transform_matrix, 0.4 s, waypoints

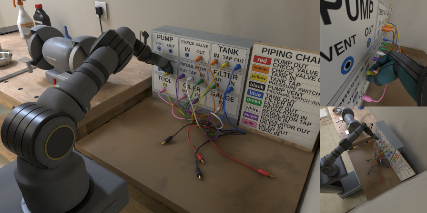R 666 126 151, 62 -4 -79, -7 -100 0, 4, tips 11 28 104, 13 51 106, 6 37 53. Base. Camera -118 -407 550, 69 51 -51, 59 -81 -1
matrix: 0.786 -0.066 0.615 0.666 -0.054 -0.998 -0.037 0.126 0.616 -0.004 -0.787 0.151; gripper: 0.004; thumb: 0.011 0.028 0.104; index: 0.013 0.051 0.106; middle: 0.006 0.037 0.053
base: 0.000 0.000 0.000

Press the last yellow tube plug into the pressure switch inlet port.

matrix: 0.785 -0.065 0.616 0.668 -0.053 -0.998 -0.037 0.126 0.617 -0.004 -0.787 0.150; gripper: 0.014; thumb: 0.012 0.020 0.104; index: 0.013 0.060 0.105; middle: 0.006 0.036 0.055
